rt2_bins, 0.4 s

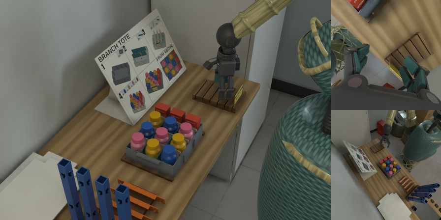R 504 -153 140, 0 1 -100, 71 -71 0, 89. Base. Camera -201 927 1187, 50 -54 -67, -74 -67 -1

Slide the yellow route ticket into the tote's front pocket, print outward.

0 115 78 127 129 128 75 37 128 128 128
